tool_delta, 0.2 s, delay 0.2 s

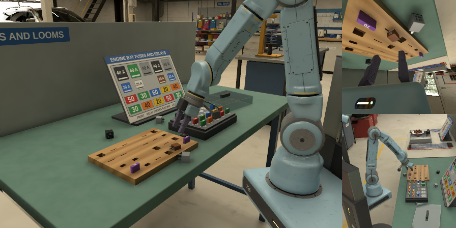R 35 334 823, -39 91 -14, 36 0 -93, 42. Base. Camera 429, 0 33 95, 100 0 0

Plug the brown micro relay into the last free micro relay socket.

R510498504488487476500 B500500500
